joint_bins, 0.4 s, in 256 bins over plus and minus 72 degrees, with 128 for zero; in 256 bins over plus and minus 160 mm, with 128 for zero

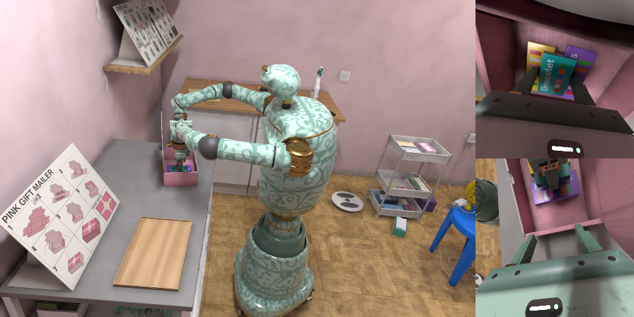R joints 98 53 -94 91 137 -86 -41, 526 -234 83, -6 43 -90, 99 14 0, 76. L joints 100 -9 -105 60 124 -92 104, 521 -84 33, 0 0 -100, 14 -99 0, 65. Torso joints 272. Base. Camera 420 1192 877, -11 -85 -51, -99 7 10

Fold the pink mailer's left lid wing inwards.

128 128 128 128 128 128 128 177 131 128 129 129 131 126 129 151 128 128 128 128
